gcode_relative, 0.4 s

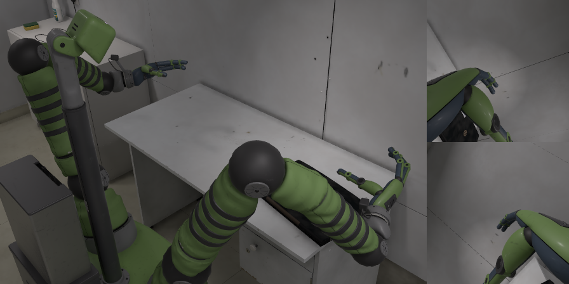R 531 -402 428, 49 87 9, 83 -50 25, 118, tips 15 -28 141, 23 110 144, 6 110 144. L 481 321 484, 40 -90 17, -91 -38 14, 115, tips 15 28 141, 21 -110 144, 5 -94 143. Camera -407 -913 1158, 54 64 -54, 74 -67 -5

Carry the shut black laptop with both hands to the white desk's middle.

T1 G91 G1 X0.0 Y-0.1 Z0.0
T2 G91 G1 X0.1 Y-0.7 Z-0.6 A0.0 B0.0 C0.0 S84.8
T2 M100 (index) -3.7 -0.1 0.0
T2 M100 (middle) 1.9 38.7 -51.5
